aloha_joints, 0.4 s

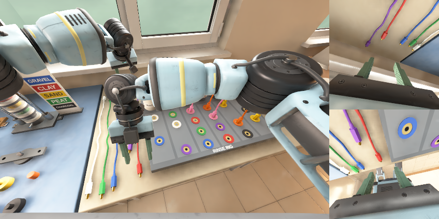R joints 131 -3 -98 87 -53 89 77, 343 79 90, -49 -9 -87, 18 -98 0, 56. L joints 139 18 -109 63 -100 76 -107, 741 202 151, 44 25 -86, -46 89 2, 56. Torso joints 297. Base. Head 0 48. Camera 226 0 435, 67 0 -74, 0 -100 0
[2.431, 0.323, -1.896, 1.093, -1.752, 1.318, -1.862, 0.51, 2.288, -0.047, -1.706, 1.526, -0.930, 1.552, 1.339, 0.51, 0.297, 0.000, 0.000, 0.000, 0.001, 0.837]

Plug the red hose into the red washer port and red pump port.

[2.406, 0.381, -1.950, 1.262, -1.930, 1.155, -1.821, 0.51, 2.216, -0.096, -1.712, 1.399, -0.861, 1.630, 1.278, 0.51, 0.297, 0.000, 0.000, 0.000, 0.002, 0.835]
